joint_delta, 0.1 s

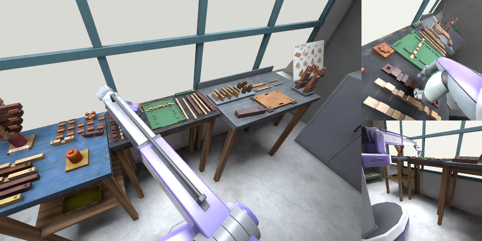R joints -17 94 294 -36 -106 104, 798 111 860, 0 -1 -100, -6 -100 1, 29, tips 14 26 122, 24 70 123, 6 69 123, -8 31 79, -18 32 70. Torso joints 501. Base. Camera 32 138 1487, 67 -30 -68, -41 -91 0

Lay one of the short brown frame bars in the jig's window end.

R501490500508508505501t500500500i500500500m500500500r500500499l500500500 B500500500
